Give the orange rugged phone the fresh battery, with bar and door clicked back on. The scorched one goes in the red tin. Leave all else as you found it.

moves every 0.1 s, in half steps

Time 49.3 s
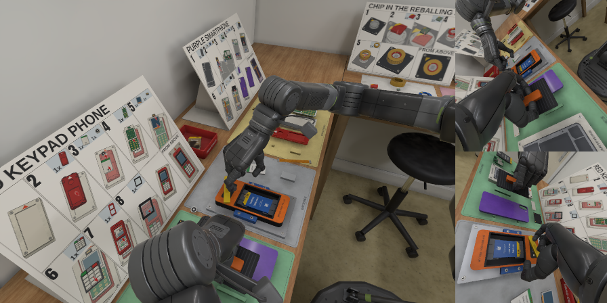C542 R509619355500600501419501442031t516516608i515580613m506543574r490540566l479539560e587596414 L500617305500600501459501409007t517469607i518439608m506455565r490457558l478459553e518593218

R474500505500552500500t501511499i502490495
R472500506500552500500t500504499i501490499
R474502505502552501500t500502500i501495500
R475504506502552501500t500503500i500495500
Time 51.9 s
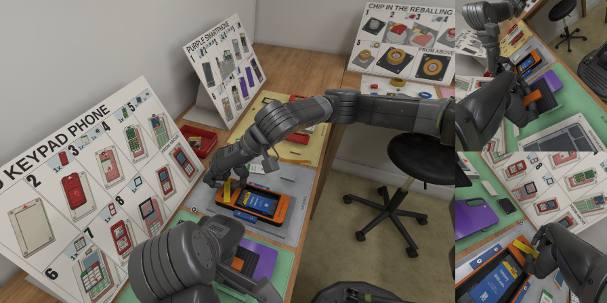C542 R499628357500600500400500503011t517529607i518566607m506544574r490540566l479539560e581599408 L500617305500600501459501409007t517469607i518439608m506455565r490457558l478459553e518593218

hold
hold
hold
R502498501t500503500i500498501
Rt500505500i500495501
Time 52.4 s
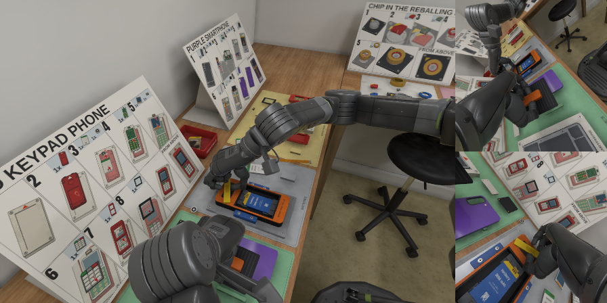C542 R499629357500600500400500503011t517529607i518566608m506544574r490540566l479539560e581599408 L500617305500600501459501409007t517469607i518439608m506455565r490457558l478459553e518593218

Ri500495500
Ri500494500
Ri501494500
Ri500497500
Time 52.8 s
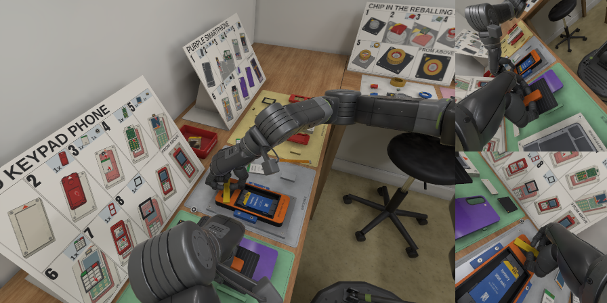C542 R499629357500600500400500503004t517533607i518560609m506544574r490540566l479539560e581599408 L500617305500600501459501409007t517469607i518439608m506455565r490457558l478459553e518593218

Rt500499499i500498498m500500499r500500499l500500499
Rm500500497r500500497l500500497
R502498501t501503498i501496498
R502490501m500500497r500500497
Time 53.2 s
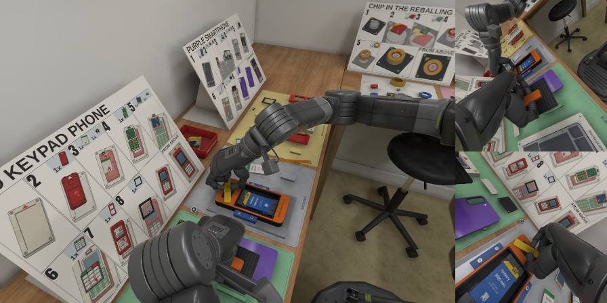C542 R499629357500600500400500503004t517532606i518559608m506544572r490540564l478539558e581599408 L500617305500600501459501409007t517469607i518439608m506455565r490457558l478459553e518593218

R502482501m500500497r500501498l501501498
R503472499t500502499i500497499r500501498
R503468499500498500500r500501498
R509466496500486500500m500500499l500500499
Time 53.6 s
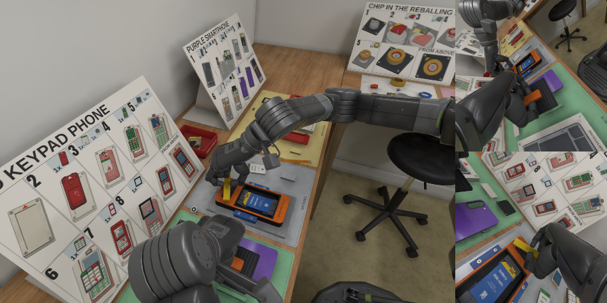C542 R499624357500600500400500502004t518532607i518559608m506544569r490541562l479540556e581597408 L500617305500600501459501409007t517469607i518439608m506455565r490457558l478459553e518593218

R518470494500474500500e508482514
R525478490500460500500e516486519
R529488487500452500500
R533494485500446500500
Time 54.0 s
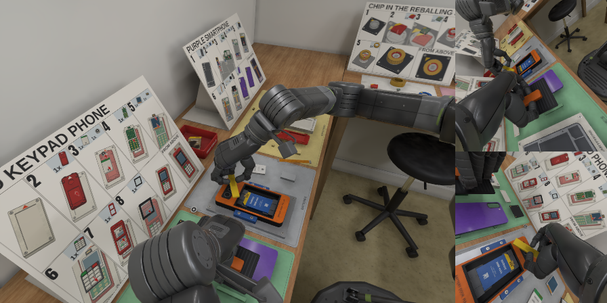C542 R503620355500600500403500477004t518532607i518559608m506544568r490541561l479540555e583594411 L500617305500600501459501409007t517469607i518439608m506455565r490457558l478459553e518593218

R532498487500444500500
R532498487498444499500
R532498487498444499500
R533500485500444500500
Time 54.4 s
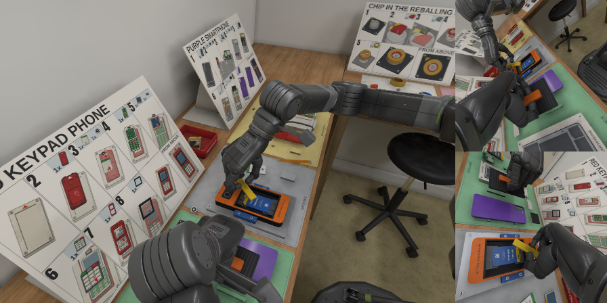C542 R509620352500600500419500442004t518532607i518559608m506544568r490541561l479540555e586596414 L500617305500600501459501409007t517469607i518439608m506455565r490457558l478459553e518593218

R533502485500444500500
R530504486500446500500
R529510487498450499500
R523522489498458499500
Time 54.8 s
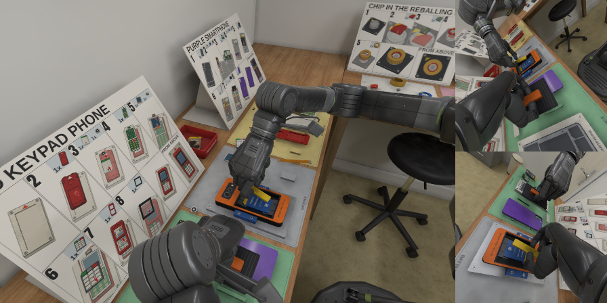C542 R515621349500600500446500416004t518532607i518559608m506544568r490541561l479540555e586597413 L500617305500600501459501409007t517469607i518439608m506455565r490457558l478459553e518593218

R520530491500468500500
R512530496500482500500
R506522499
R502512501
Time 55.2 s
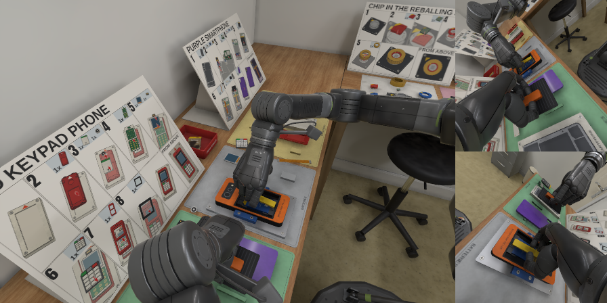C542 R517627348500600500459500409004t518532607i518559608m506544568r490541561l479540555e587601412 L500617305500600501459501409007t517469607i518439608m506455565r490457558l478459553e518593218

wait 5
R503498499
hold
hold
R503500499500498500500
